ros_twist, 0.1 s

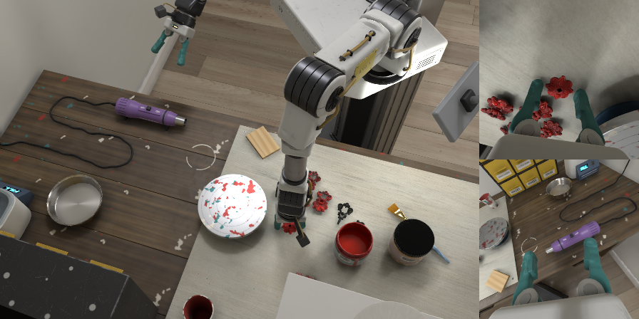R 452 -199 198, 71 41 -57, 50 -87 0, 72. L 362 318 15, 0 0 -100, 91 -42 0, 48. Camera 635 724 1256, -17 -45 -88, -89 45 -6

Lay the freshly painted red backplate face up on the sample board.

right_twist: {linear: {x: 0.000, y: 0.000, z: 0.000}, angular: {x: 0.00, y: 0.00, z: 0.00}}
right_gripper: {position: 0.072}
left_twist: {linear: {x: 0.001, y: 0.001, z: 0.019}, angular: {x: 0.00, y: 0.00, z: 0.00}}
left_gripper: {position: 0.047}
